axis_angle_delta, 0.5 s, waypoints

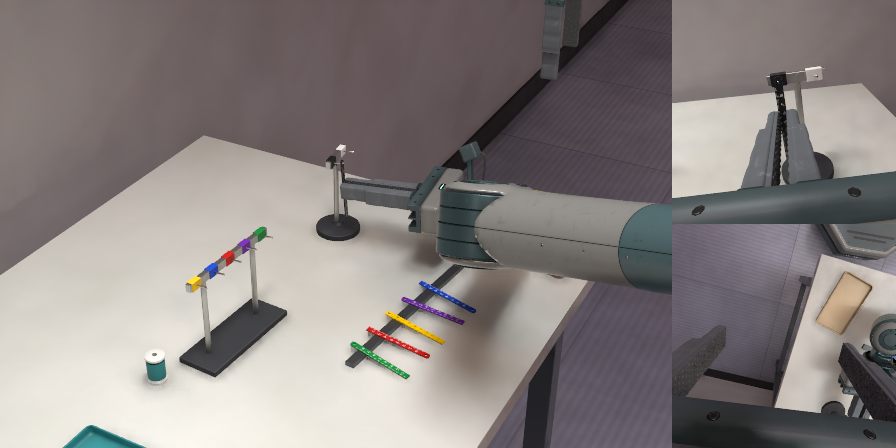R 500 -399 278, 0 0 -100, 0 100 0, 128. L 765 -185 94, 100 0 -7, 0 -100 0, 8. Camera 175 1225 969, 34 -78 -52, -92 -39 -1

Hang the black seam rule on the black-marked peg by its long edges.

right position: 0.0 0.0 0.0; rotation: -0.67 -0.74 -0.06 0.1
left position: 0.6 -0.1 -0.1; gripper: 0.0
